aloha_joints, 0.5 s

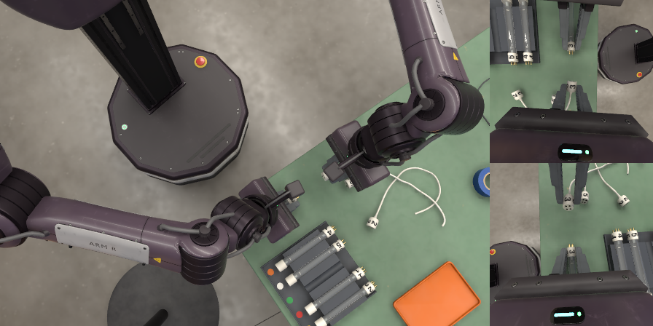R joints 33 25 -47 82 -59 -26 24, 509 -7 20, 18 52 -83, 98 -16 11, 17. L joints 54 25 -58 69 -84 -21 17, 526 90 54, -4 -27 -96, -97 25 -3, 18. Torso joints 779. Camera 486 -112 785, -12 12 -99, 68 73 0
[0.949, 0.430, -1.015, 1.204, -1.458, -0.365, 0.298, 0.17, 0.571, 0.443, -0.827, 1.435, -1.030, -0.454, 0.426, 0.15, 0.779]

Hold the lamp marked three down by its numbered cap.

[1.154, 0.123, -1.362, 0.685, -1.451, -0.052, 0.349, 0.00, 0.520, 0.485, -0.856, 1.528, -0.898, -0.511, 0.351, 0.00, 0.779]
